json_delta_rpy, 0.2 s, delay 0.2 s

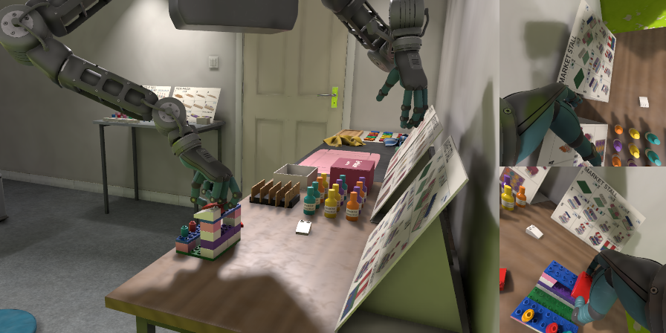R 297 -140 97, 2 -1 -100, 72 69 0, 26, tips 16 19 108, 16 75 108, 6 45 63, -10 43 56. L 302 305 308, -46 0 -89, -89 0 46, 96, tips 15 12 123, 21 -106 124, 4 -106 125, -13 -107 122. Base. Camera 1121 -364 390, -91 34 -22, 34 94 2

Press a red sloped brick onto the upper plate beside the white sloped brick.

{"right": {"position": {"x": -0.1, "y": 0.2, "z": -0.5}, "grip": 0.12, "thumb": {"thumb_x": -0.7, "thumb_y": -4.2, "thumb_z": 2.2}, "index": {"index_x": -1.0, "index_y": 3.6, "index_z": 3.0}}}
